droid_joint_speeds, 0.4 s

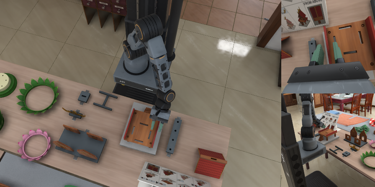R joints -46 18 133 81 -31 136, 419 233 860, 70 0 -71, 0 -100 1, 29. Torso joints 421. Base. Camera 824 280 2065, -42 -14 -90, -31 95 0

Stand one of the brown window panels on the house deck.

[0.27, -0.11, -0.07, 0.60, -0.18, -0.35, 0.68, 0.000, 0.000, 0.000, 0.000]
